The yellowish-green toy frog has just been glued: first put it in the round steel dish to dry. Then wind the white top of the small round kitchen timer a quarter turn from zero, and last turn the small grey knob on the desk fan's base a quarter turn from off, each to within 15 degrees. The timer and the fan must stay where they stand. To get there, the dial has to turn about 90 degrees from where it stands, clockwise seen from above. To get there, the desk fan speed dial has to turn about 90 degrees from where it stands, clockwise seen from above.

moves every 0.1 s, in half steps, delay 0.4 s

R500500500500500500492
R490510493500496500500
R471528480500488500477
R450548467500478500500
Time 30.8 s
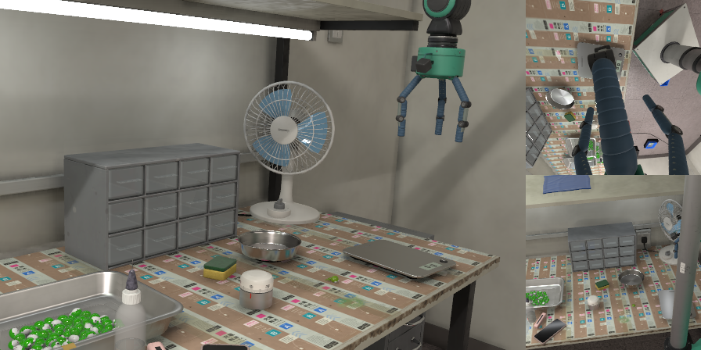C512 R599542578500600500600500506128e662374519

R434562458500472500462
R427568452500470500500
R426572449499468502483
R424572449499468502500
R423574451499468502483
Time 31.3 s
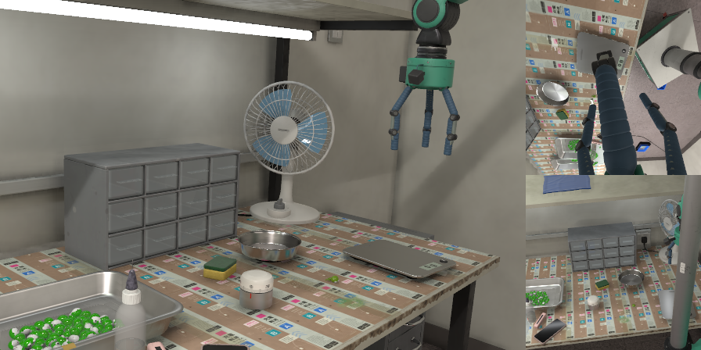C512 R591550573500600500598500518103e656377521

R423574451499468504500
R426574449499468504487
R425574451501470503500
R427576452501474503495
R436572457499478504500
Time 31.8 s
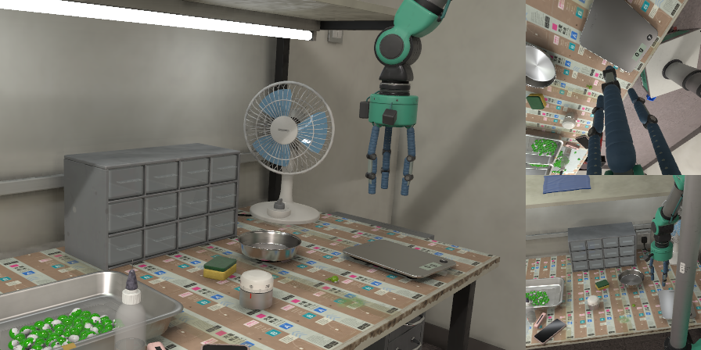C512 R570570559502600500588499547061e636391521

R444564464499482504500
R456550473499488504500
R467538479499492502500
R481522488499494502500
R491508495
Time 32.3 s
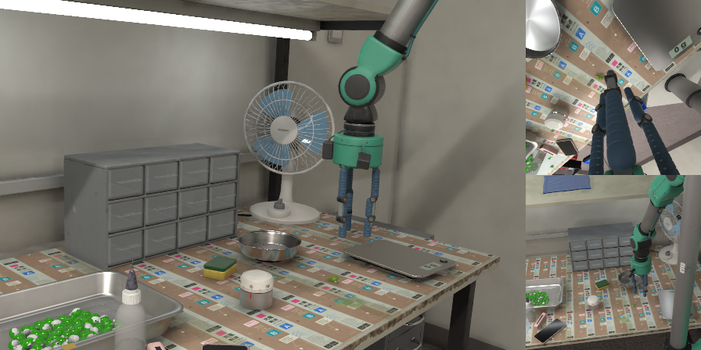C512 R551591546501600500574499567046e616408518

hold
hold
R500502500499504502500
R500508500500516500500
R500518500500530500500
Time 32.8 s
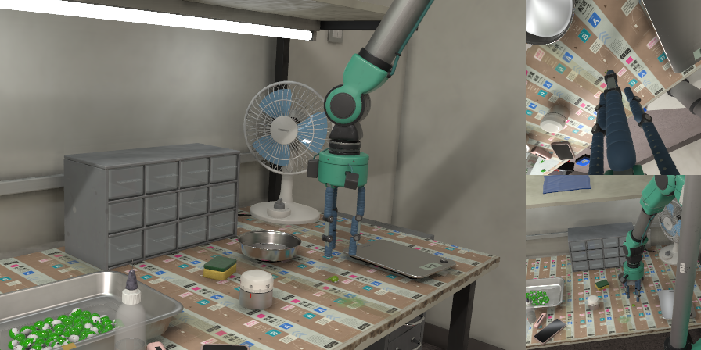C512 R545598542501600500570500571047e609417517

R499530497500544500500
R499536497502552501500
R499542497502550501500
R499544497500542500500
R500538500499524502500
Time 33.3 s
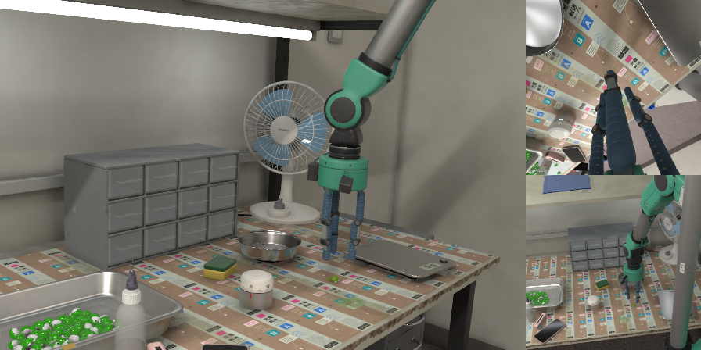C512 R545601542500600500581500559046e608418517

R501532498499508502466
R500516500
hold
hold
hold
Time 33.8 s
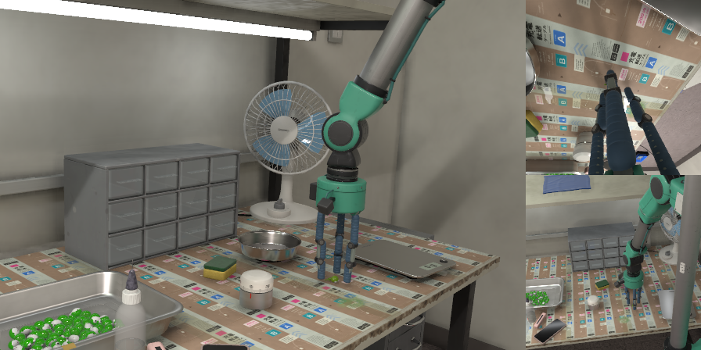C512 R545612542500600500596500527047e604427519

hold
hold
hold
R496476505
R489452513500496500490
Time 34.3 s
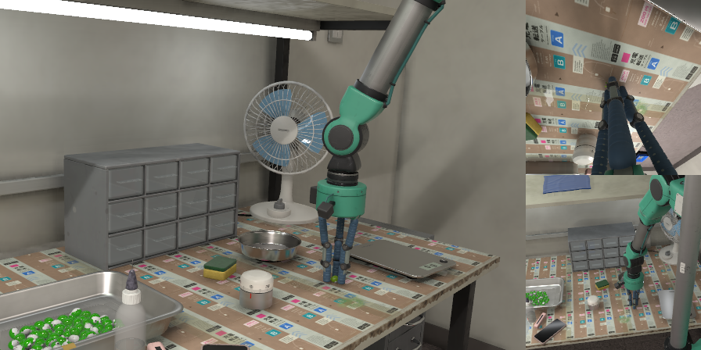C512 R545613542500600500596500527019e603428519

R474436530500486500500
R458438547501474498500
R443454562501460498500
R438478569501450498500
R435492572500448500500
R438496569499448502500
R445498562501454503500
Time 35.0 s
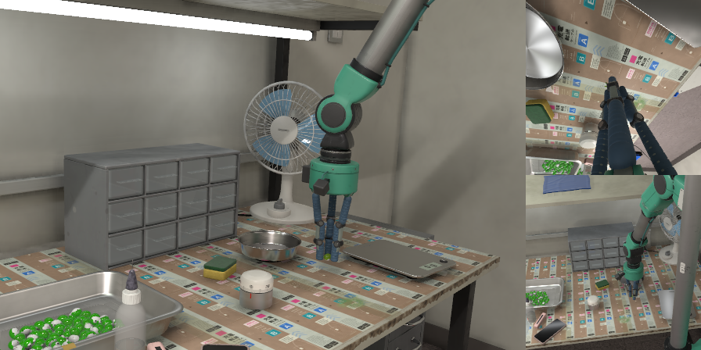C512 R539601548500600500593500537019e606422520

R451500556502460501500
R461498544502466501500
R471498533501474503500
R484498518501486503500
hold
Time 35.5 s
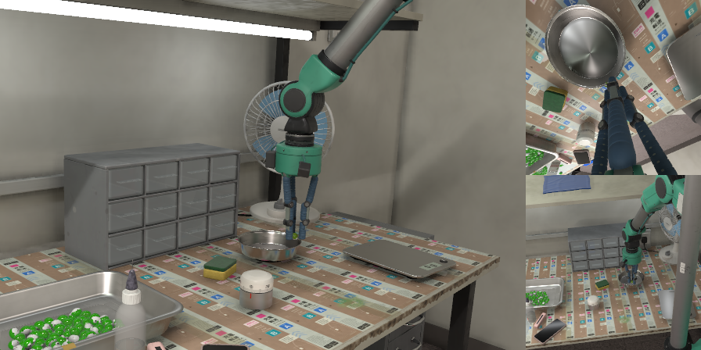C512 R522598567501600499566500575019e601431529

hold
R502500501
hold
hold
R493516508
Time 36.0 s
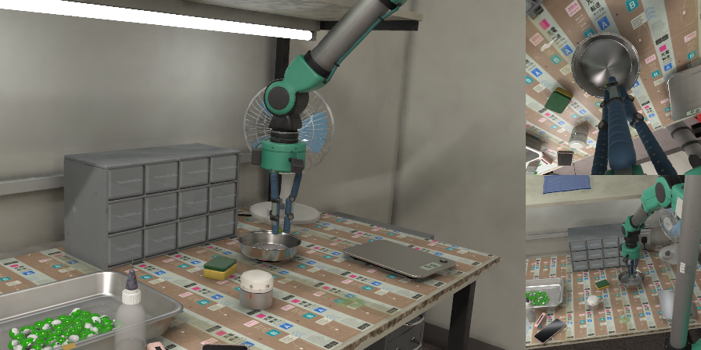C512 R515598574500600500549500587019e599437532

R486534519
R488546519
R493542510
R497532503
R497524501500500500514
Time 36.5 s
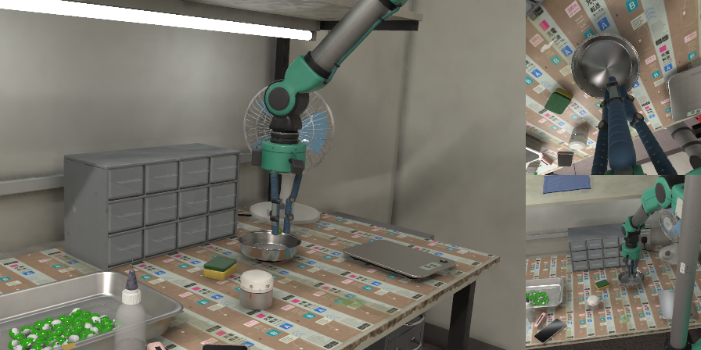C512 R515599575500600500549500587019e598438533

R500510500500500500512
hold
R500498500
hold
hold
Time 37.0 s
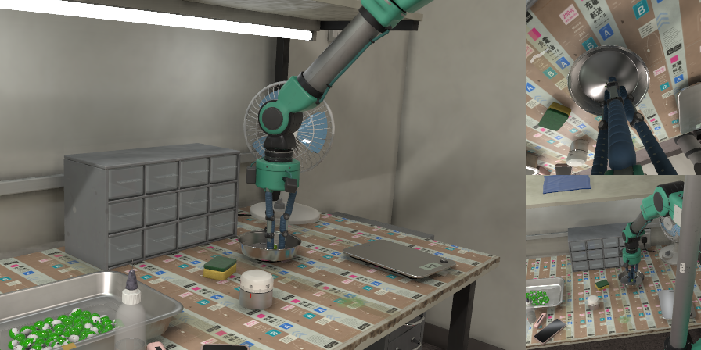C512 R513610578501600500550500587019e595448535

hold
hold
hold
R500472494
R498442485500498500510
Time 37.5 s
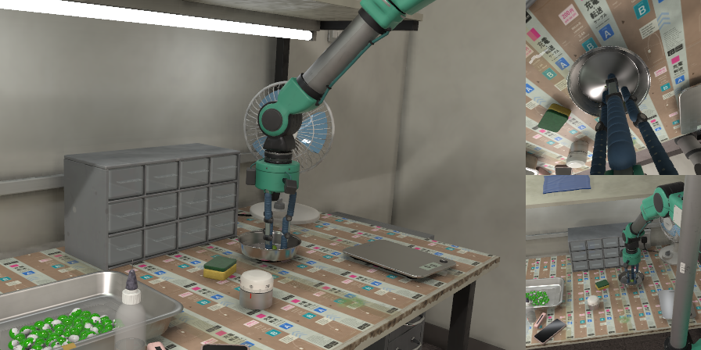C512 R513610578501600500549500587031e595448535

R493422462499486502500
R493426437500470500523
R491446415501456498500
R487468402501446498531
R486486399499442497500
R486486399498442499512
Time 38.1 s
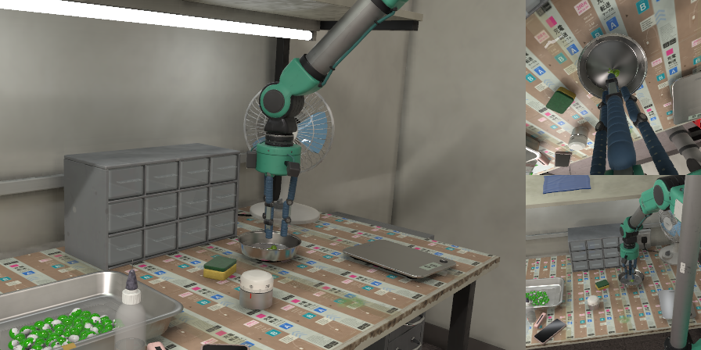C512 R512598572499600500543500590032e597439532

R488486400498442499500
R488486398498442499509
R488492393498444499500
R487496395498446499500
R486500403498454499500
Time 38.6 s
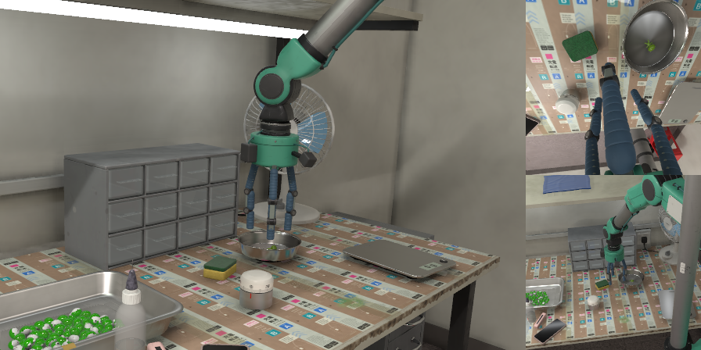C512 R509590545500600501491499600078e597429516

R490502417498464499500
R493506437498474499500
R493504456498482499503
R497502476500490500500
hold
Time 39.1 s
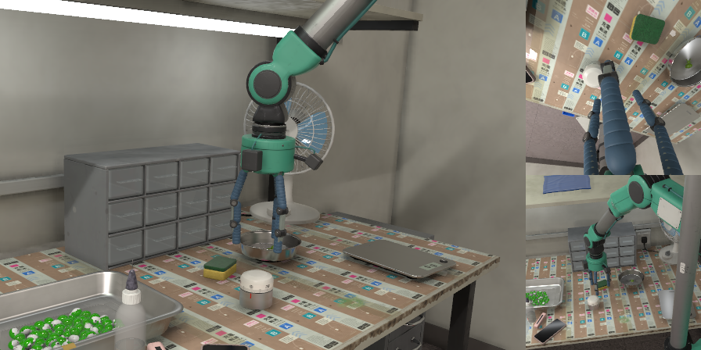C512 R505589517500600501445499583086e595425501

hold
R499498502
hold
hold
hold
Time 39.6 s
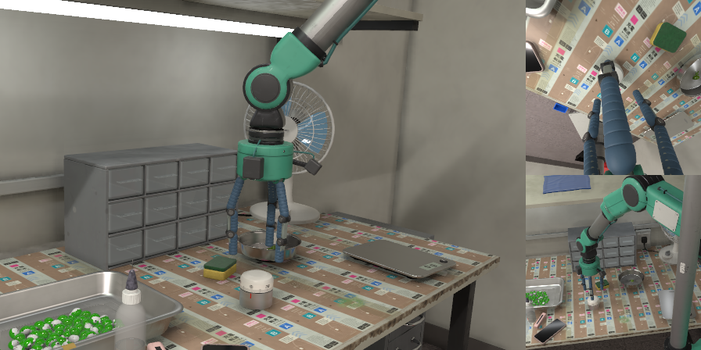C512 R504590509500600501435500576089e594426495

R498518499500500500496
R496536499500500500492
R497548497
R498548499499500502490
R500540500
R500530500
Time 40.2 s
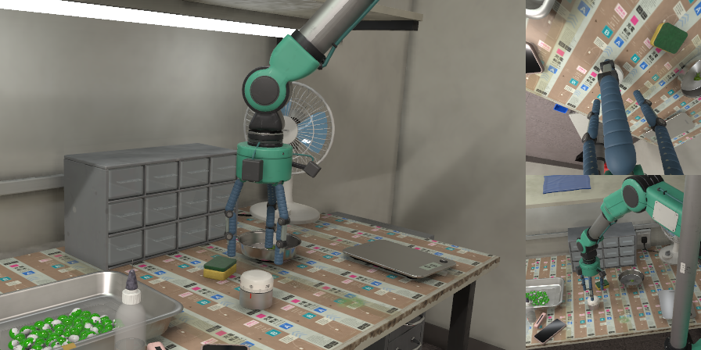C512 R504593509500600501435500576089e593427495

R501514498
R500504500
hold
R500500500500500500471
hold
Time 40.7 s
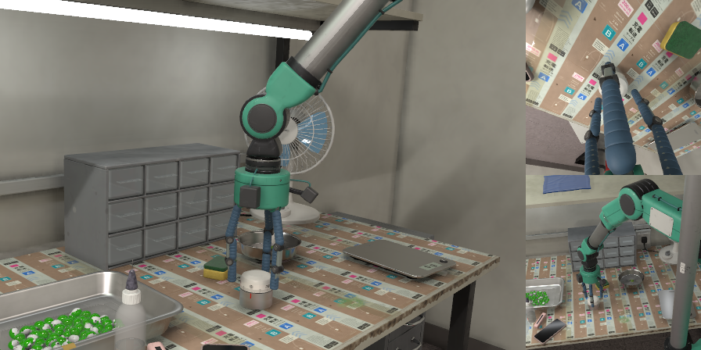C512 R503603508500600500435500576079e589435495

hold
hold
hold
hold
hold
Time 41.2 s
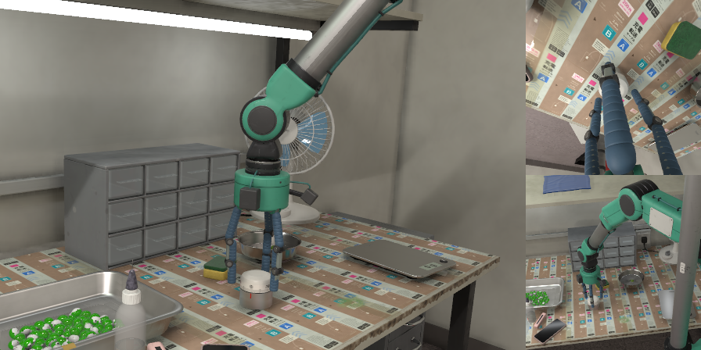C512 R503604508500600500435500576079e589436495

R500504500
R500508500500504500500
R500508500500522500500
R500508500500544500500
R500508500500570500500
R500508500500592500500
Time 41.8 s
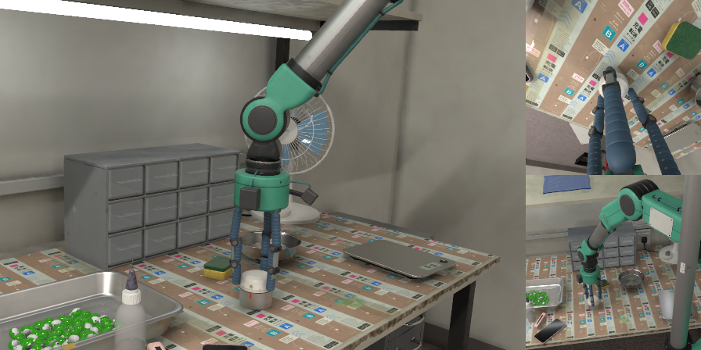C512 R503604508500600500436500576060e589436495

R500508500500598500500
R500508500500598500500
R500508500500600500500
R500508500500600500500
R499508502500588500500
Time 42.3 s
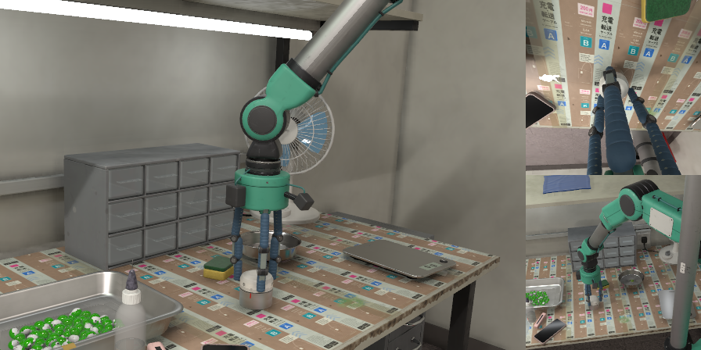C512 R503604508500600500490500600060e589436496

R499508502500570500500
R499506502500544500500
R504502501500518500519
R504500501
hold
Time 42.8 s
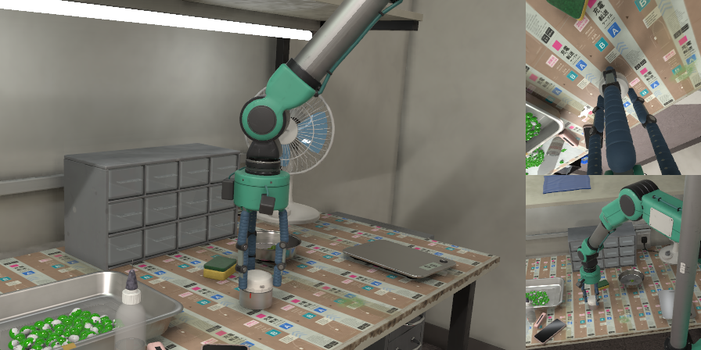C512 R503604508500600500570500571060e589436496

hold
hold
hold
R501468498
R501436504500498500496
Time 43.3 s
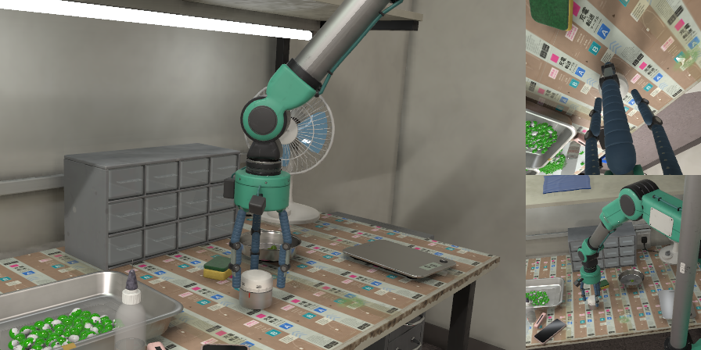C512 R503604508500600500579500561080e589436496

R508420536503492509500
R517434572505486516491
R523456600507478523500
R525482615512474527490
R528498622517474526500
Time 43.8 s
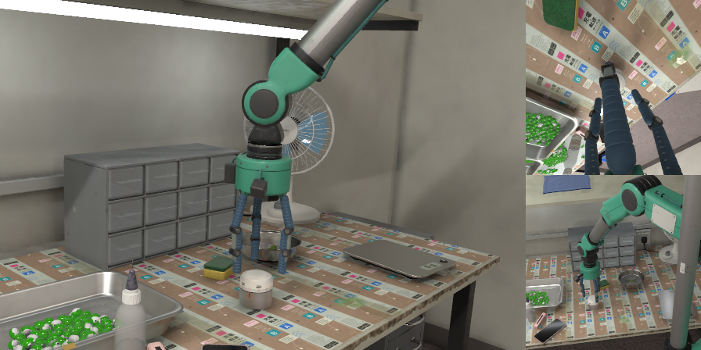C512 R504595510498600500578501562080e591431495

R528498622521476528495
R528496622523476526500
R530498625528476524496
R527498626531478522500
R528502624531478520496
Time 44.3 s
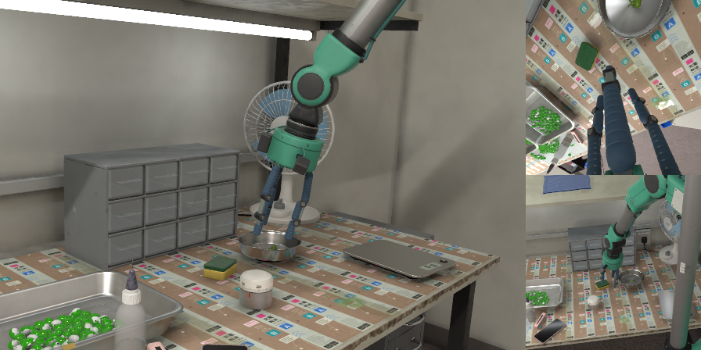C512 R510587539474596508562510578062e605417508

R527504628530478518500
R527502632530480518497
R524506629530480518500
R523510627530480518500
R521514626528482517500e520550577
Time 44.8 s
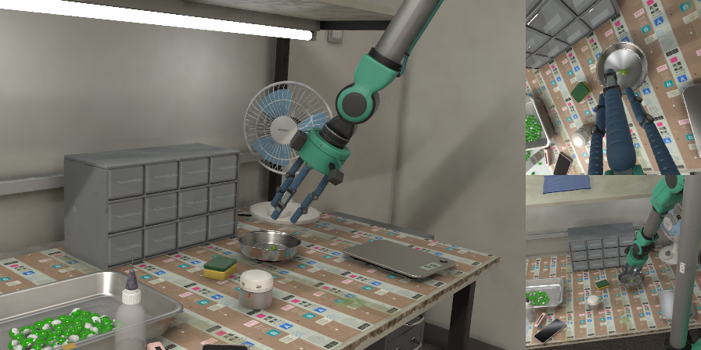C512 R517587573452584523541499591052e614416523

R519514626528482517497e519554579
R518518623526482519500e520564584
R518522621526484519500
R516524622526484519500
R515524620523484520500
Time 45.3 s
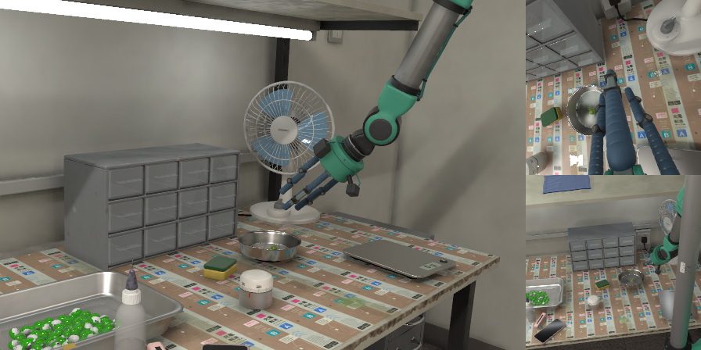C512 R524589608434568532525479595046e622427542

R514522609519486519500
R511520592518490516500
R509516570517492514500
R505512550512494510500
R502506526506498506500
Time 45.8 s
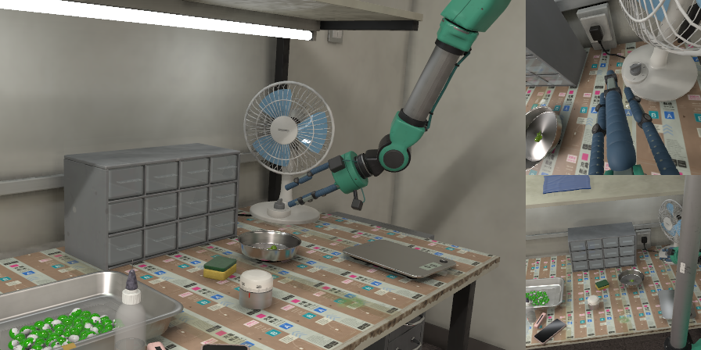C512 R528595641419548533514462591046e629446566

R499502508
hold
hold
R488506505
R475510513
